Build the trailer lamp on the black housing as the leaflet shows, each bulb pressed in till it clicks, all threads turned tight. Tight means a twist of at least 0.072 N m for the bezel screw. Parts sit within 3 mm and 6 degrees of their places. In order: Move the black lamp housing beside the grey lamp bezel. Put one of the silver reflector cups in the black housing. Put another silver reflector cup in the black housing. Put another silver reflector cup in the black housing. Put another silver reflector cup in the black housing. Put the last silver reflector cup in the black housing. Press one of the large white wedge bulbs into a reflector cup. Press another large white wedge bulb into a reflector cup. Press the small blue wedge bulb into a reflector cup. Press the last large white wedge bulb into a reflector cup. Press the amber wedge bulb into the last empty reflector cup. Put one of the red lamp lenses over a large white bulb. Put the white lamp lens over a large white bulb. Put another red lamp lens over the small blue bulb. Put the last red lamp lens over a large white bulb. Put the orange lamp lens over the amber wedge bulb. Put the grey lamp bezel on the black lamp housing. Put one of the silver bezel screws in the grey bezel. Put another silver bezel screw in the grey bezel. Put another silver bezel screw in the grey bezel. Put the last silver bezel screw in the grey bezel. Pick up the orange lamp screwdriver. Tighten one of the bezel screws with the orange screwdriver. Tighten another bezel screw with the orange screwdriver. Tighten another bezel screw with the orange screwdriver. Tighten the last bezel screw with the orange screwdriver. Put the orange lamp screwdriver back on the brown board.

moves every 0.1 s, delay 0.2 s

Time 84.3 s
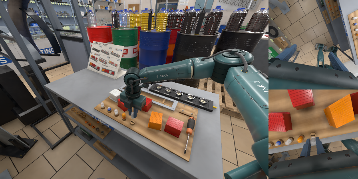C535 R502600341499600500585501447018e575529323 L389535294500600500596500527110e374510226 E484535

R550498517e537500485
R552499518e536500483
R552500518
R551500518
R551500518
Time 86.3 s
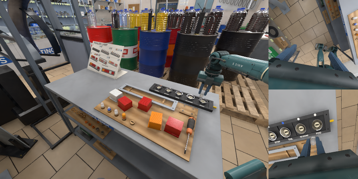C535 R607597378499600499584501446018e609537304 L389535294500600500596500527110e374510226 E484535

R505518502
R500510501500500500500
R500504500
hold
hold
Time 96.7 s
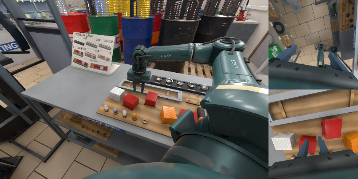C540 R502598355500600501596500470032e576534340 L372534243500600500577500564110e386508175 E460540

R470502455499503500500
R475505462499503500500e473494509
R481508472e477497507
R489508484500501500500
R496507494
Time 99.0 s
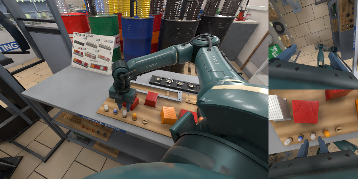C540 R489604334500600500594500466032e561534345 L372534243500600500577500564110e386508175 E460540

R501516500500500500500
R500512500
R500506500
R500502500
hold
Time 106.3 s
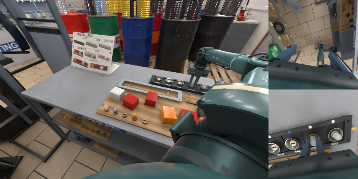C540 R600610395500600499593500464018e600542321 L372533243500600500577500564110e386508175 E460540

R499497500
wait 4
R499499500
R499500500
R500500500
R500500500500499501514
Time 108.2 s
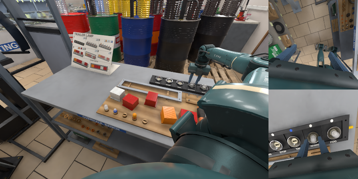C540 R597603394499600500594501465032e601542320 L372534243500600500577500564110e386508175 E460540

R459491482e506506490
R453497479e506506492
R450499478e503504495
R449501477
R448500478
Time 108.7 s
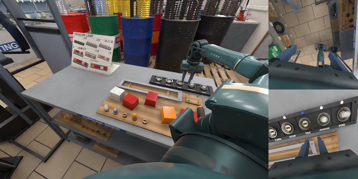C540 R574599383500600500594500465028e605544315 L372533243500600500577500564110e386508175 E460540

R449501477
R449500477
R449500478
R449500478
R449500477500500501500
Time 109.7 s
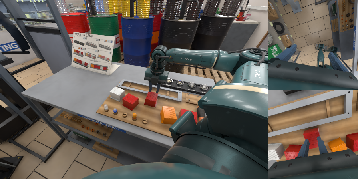C540 R520599359500600500594500465028e591539330 L372534243500600500577500564110e386508175 E460540

R450499478e461491524
R449500477e459489522
R449500477
R450500477
R452502479
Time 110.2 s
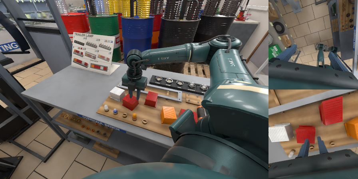C540 R493598347501600500594499465028e570532342 L372533243500600500577500564110e386508175 E460540

R457506481
R469513485
R481518491
R491515497
R497510499
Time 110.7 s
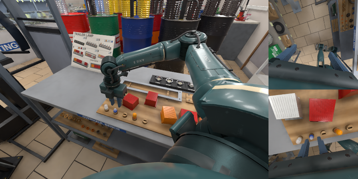C540 R477603339501600500594499465028e549532347 L372533243500600500577500564110e386508175 E460540

R500504500
hold
hold
hold
hold
hold
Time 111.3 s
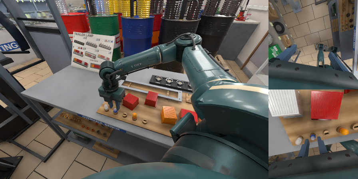C540 R476606339500600500594500465028e548533348 L372533243500600500577500564110e386508175 E460540

hold
R500501500
R500502500
R499505500501499500500
R499508500
R500510500
R500509500
R500507500
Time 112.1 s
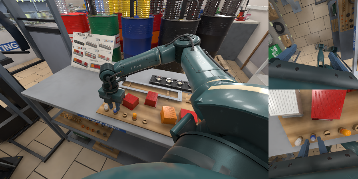C540 R476609339500600500594500466028e547534348 L372533243500600500577500564110e386508175 E460540

R500505500
hold
hold
R500500501500500500472
hold
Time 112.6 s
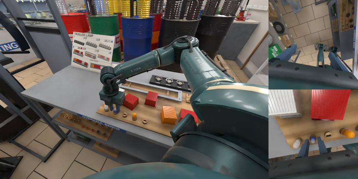C540 R476611339500600500594500466028e547535348 L372533243500600500577500564110e386508175 E460540

R500500500
hold
hold
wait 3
R500496500
R500491500
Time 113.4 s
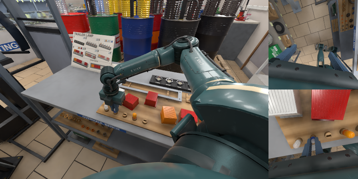C540 R476611339500600501594500466012e547535348 L372533243500600500577500564110e386508175 E460540

R500479500e504488499
R502470501e506483498
R511467506e516486497
R521472512
R532483520
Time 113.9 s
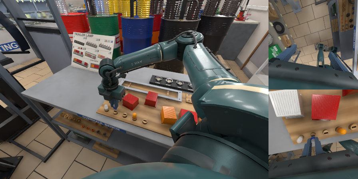C540 R478600340500600501594500466012e551530347 L372534243500600500577500564110e386508175 E460540

R541494524
R546499527
R547500528
R548500528
R548499528
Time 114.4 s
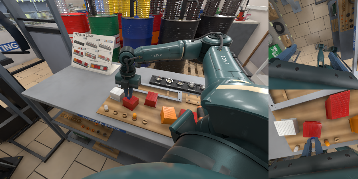C540 R501596354500600500594500466012e573533341 L372534243500600500577500564110e386508175 E460540

R548499528
R547500528
R547500528
R547500528
R547500528
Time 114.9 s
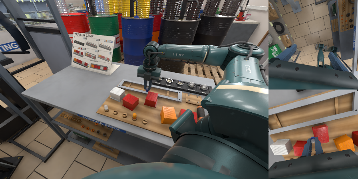C540 R527595369499600500594501466012e590538331 L372534243500600500577500564110e386508175 E460540

R548500528
R547499527
R547499527
R547500527
R547500528500500499500
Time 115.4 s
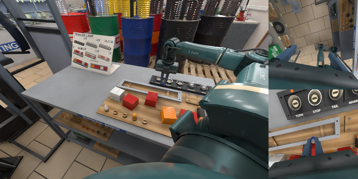C540 R549595383499600500594501466012e597540324 L372534243500600500577500564110e386508175 E460540

R547500528
R546500527
R543504525
R537509522
R525517516501500499500
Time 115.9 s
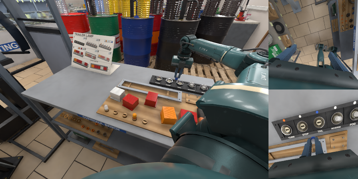C540 R576596398499600500594501466012e596540325 L372534243500600500577500564110e386508175 E460540

R513522509
R505518504
R501510501
R499504500
R499502500
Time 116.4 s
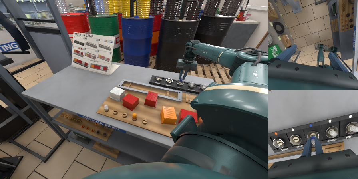C540 R582604402500600501594500466012e594540328 L372534243500600500577500564110e386508175 E460540

hold
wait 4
R500501500
R500502500
R501505500
R501507499
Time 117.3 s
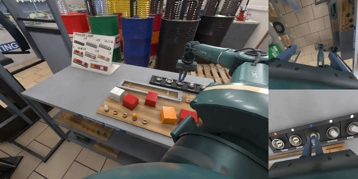C540 R582605402500600501594500466012e594540328 L372534243500600500577500564110e386508175 E460540

R500509499
R500510500
R500509500
R500509500
R500508500
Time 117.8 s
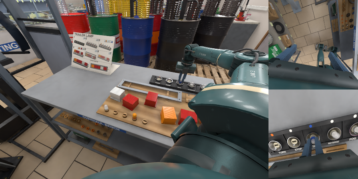C540 R582609402500600501594500466012e593541328 L372534243500600500577500564110e386508175 E460540

R500506500
R500508500
hold
R500508500
hold
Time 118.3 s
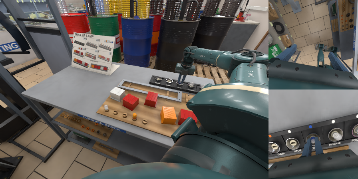C540 R582611402500600502594501466012e593541329 L372534244500600500577500564110e386509176 E460540

R500506500
R500504500
R500501500
R500497500
R500495500
R500494500
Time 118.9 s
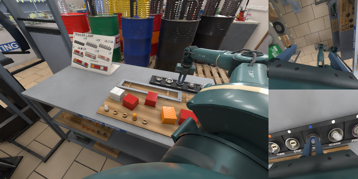C540 R582611401500600501594501466012e593541328 L372534243500600500577500564110e386508175 E460540

hold
hold
hold
hold
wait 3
R499498500
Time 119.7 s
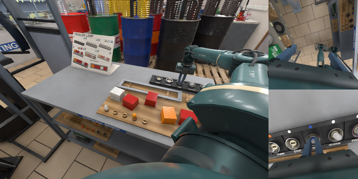C540 R582610401500600501594500466012e593541328 L372534243500600500577500564110e386508175 E460540

R499499500
R500500500
R500500500500500500516
hold
R500499499
hold
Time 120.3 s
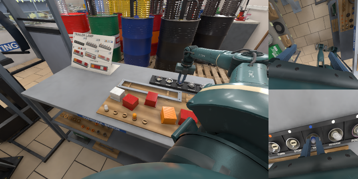C540 R582610402500600501594501466026e593541328 L372534243500600500577500564110e386508175 E460540

hold
hold
R500493500
R499485499
R494477497
R486473493500500500504
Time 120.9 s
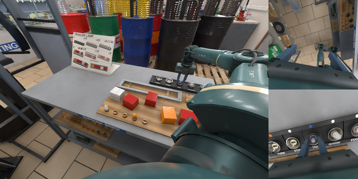C540 R582608402500600501594501466028e594541328 L372534243500600500577500564110e386508175 E460540

R473479488
R462489482
R455496479
R453499477
R451500476
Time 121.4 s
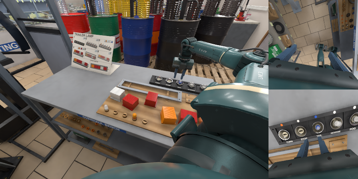C540 R569598395500600501594500466032e597540325 L372534243500600500577500564110e386508175 E460540

R450500476
R451500477
R451500477
R451500476
R451500476e483495514 Le500500500
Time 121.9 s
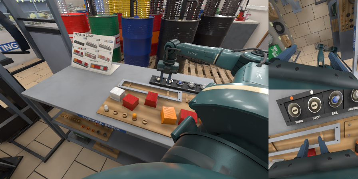C540 R540598381501600501594500466032e593540328 L372534243500600500577500564110e386508175 E460540

R451500477
R450499477
R451501476
R451500476
R451499476
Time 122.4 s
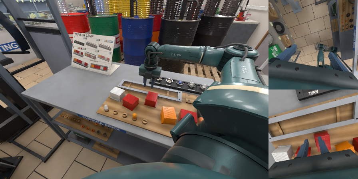C540 R516598370501600501594500466032e581538337 L372534243500600500577500564110e386508175 E460540

R451499476
R451500477e461495515
R451500477e460494513
R451499476500501501500e457497511
R452500476e457497508
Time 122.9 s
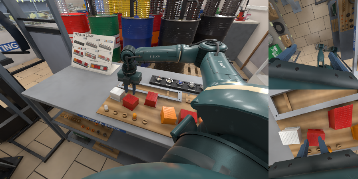C540 R490598357501600501594499466032e561536345 L372534243500600500577500564110e386508175 E460540

R454503478
R458506480
R469511484
R481517490
R492515496
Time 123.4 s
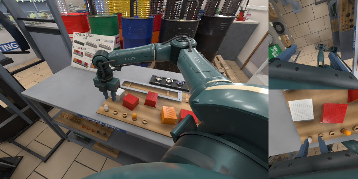C540 R465600345501600500594499465032e539536348 L372534243500600500577500564110e386508175 E460540

R498509499
R500503501
hold
hold
hold
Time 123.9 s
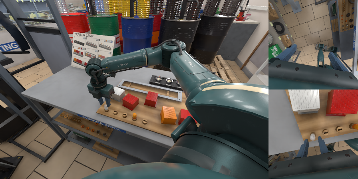C540 R463605344500600500594500465032e537538348 L372534243500600500577500564110e386508175 E460540

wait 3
R500501500
R500502500499499500500
R499506500
R499510500
R500513500
R500513501
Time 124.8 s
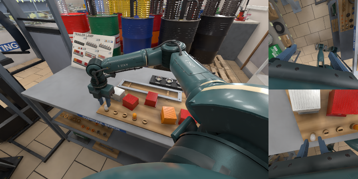C540 R463606344500600500594500466032e536540348 L372534243500600500577500564110e386508175 E460540

R500510500
R500506500
R500503500
R500501500
hold
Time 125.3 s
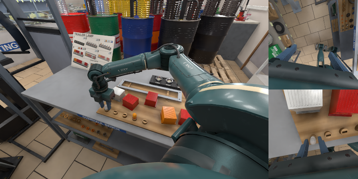C540 R463612344500600500594500466032e536542348 L372534243500600500577500564110e386508175 E460540

R500499500500500501468
hold
R500500500500500500500
hold
hold
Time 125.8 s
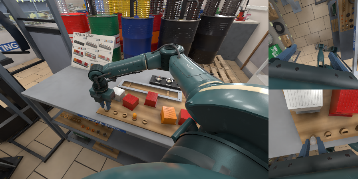C540 R463611344499600500594500466019e536542348 L372534243500600500577500564110e386508175 E460540

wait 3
R500497500
R500491500
R500480501
R502470502
R510468506
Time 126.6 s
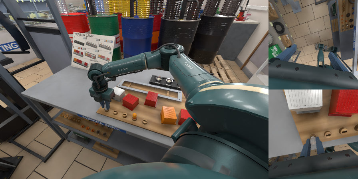C540 R463609344500600500594500466018e537540348 L372534243500600500577500564110e386508175 E460540

R519472511
R530482519
R539492525
R544498528e540497495
R545500529
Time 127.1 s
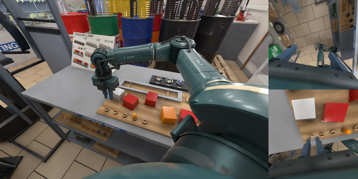C540 R473596350500600500594500466018e550536348 L372534243500600500577500564110e386508175 E460540

R546500528
R546500529
R546500529
R545500529500500499500
R545500528
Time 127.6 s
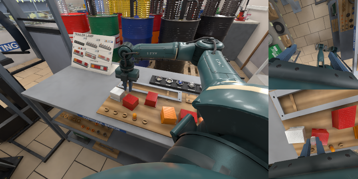C540 R497595365499600499594501466018e570537342 L372534243500600500577500564110e386508175 E460540

R545499528
R546499529
R546500529
R546500528
R545500528
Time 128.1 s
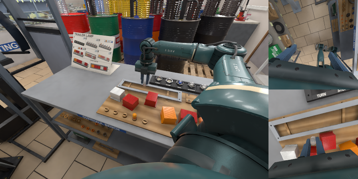C540 R524595382499600499594500466018e583538336 L372534243500600500577500564110e386508175 E460540

R545500528
R545500529
R546499529500500499500
R545500528e497497502
R541505525e494497503
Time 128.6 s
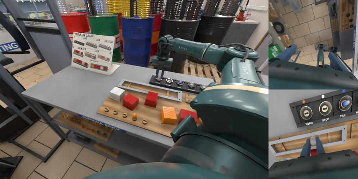C540 R546595396499600499594500466018e586539334 L372534243500600500577500564110e386508175 E460540

R535510522
R523517515
R512521508
R505518504
R501510501
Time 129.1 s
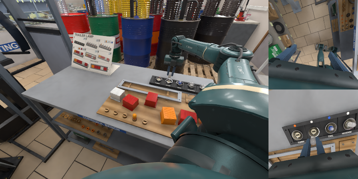C540 R563601407500600499594500466018e583540336 L372535243500600500577500564110e386509175 E460540

R499504500
hold
hold
R500500500
hold
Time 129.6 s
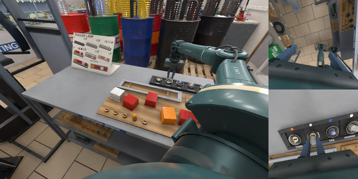C540 R564605408500600500594500466018e583541336 L372535243500600500577500564110e386509175 E460540

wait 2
R500501500
R500503500
R500505501
R501507501
R500509501500501500500
R500510500
R500510500
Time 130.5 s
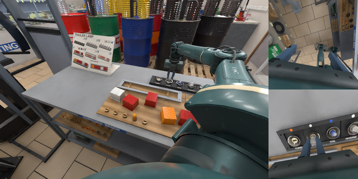C540 R564608408500600499594500465018e582542337 L372535243500600500577500564110e386509175 E460540

R500509500
R500508500
R500507500
R500508500
R500509500
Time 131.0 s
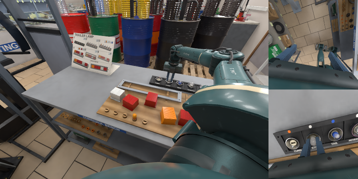C540 R564611409500600500594500465018e582543337 L372535244500600500577500564110e386509175 E460540

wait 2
R500507500
R500505500
R500501500
R500498500
R500496500
